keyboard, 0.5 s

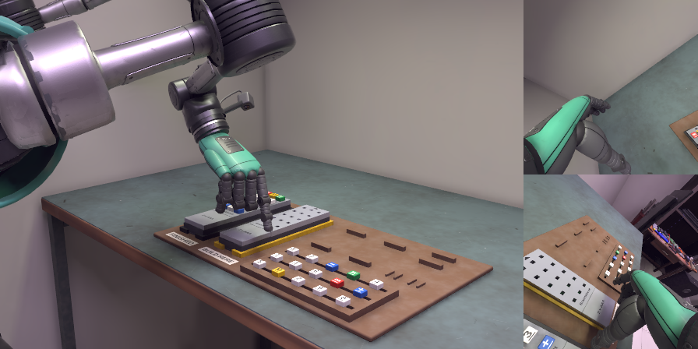R -33 316 908, 0 100 2, 68 1 -74, 72, tips 15 -12 123, 15 106 124, 6 44 75, -10 40 66, -21 39 60. L -63 98 1234, 0 100 0, -71 0 -70, 96, tips 15 12 123, 21 -106 124, 4 -106 125, -13 -107 122, -28 -104 102. Base. Camera 378, 0 26 96, 100 1 0

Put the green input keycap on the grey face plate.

B -62 0 0.0
